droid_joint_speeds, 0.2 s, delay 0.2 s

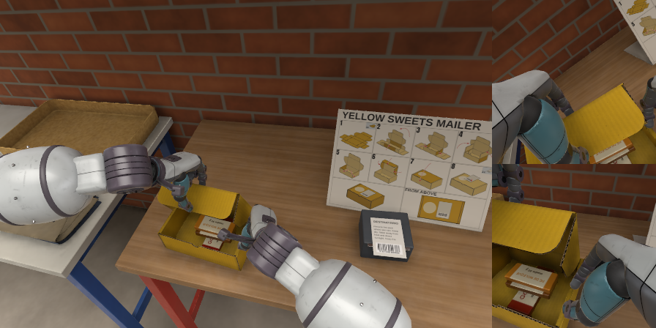R joints 71 36 -63 114 31 -64 80, 688 47 99, 2 48 -88, 100 0 2, 11, tips 22 36 153, 23 80 155, 9 55 93. L joints 104 56 -85 120 47 -72 68, 712 179 216, 7 0 -100, -100 3 -7, 37, tips 21 -18 153, 21 -97 154, 8 -54 89. Torso joints 473. Base. Camera 264 -197 835, 65 31 -69, 32 -94 -12

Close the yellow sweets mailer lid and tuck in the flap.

[0.00, 0.00, 0.00, -0.01, 0.01, 0.01, 0.00, 0.83, 0.000, 0.000, 0.000, 0.001, 0.005, -0.003, 0.000, 0.000, 0.000, -0.17, 0.06, -0.04, 0.14, -0.43, 0.08, 0.20, 0.82, 0.000, 0.006, 0.000, 0.001, -0.008, 0.003, 0.000, -0.001, -0.013, 0.000, 0.000, 0.000, 0.00]
